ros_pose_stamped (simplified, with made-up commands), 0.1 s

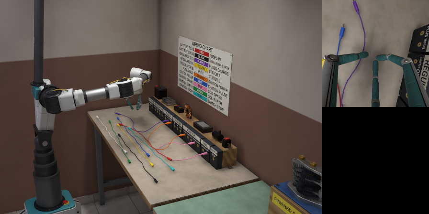R 677 95 93, 13 31 -94, 94 -34 2, 17, tips 0 -27 200, 7 5 200, -8 5 200. Base. Camera -322 -2151 997, 44 83 -34, 88 -47 0
pose: {position: {x: 0.6767, y: 0.0947, z: 0.0926}, orientation: {x: -0.806, y: -0.567, z: -0.143, w: 0.091}}
gripper: {position: 0.0170}
thumb: {thumb_x: 0.0000, thumb_y: -0.0269, thumb_z: 0.1997}
index: {index_x: 0.0075, index_y: 0.0048, index_z: 0.1996}
middle: {middle_x: -0.0075, middle_y: 0.0048, middle_z: 0.1999}
base: {forward: 0.0000, left: 0.0000, turn_left: 0.000}

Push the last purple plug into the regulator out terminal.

pose: {position: {x: 0.6556, y: 0.1624, z: 0.0826}, orientation: {x: -0.674, y: -0.717, z: -0.125, w: 0.125}}
thumb: {thumb_x: 0.0000, thumb_y: -0.0270, thumb_z: 0.2001}
index: {index_x: 0.0073, index_y: 0.0048, index_z: 0.1996}
middle: {middle_x: -0.0074, middle_y: 0.0046, middle_z: 0.2001}
base: {forward: -0.0001, left: 0.0000, turn_left: 0.000}
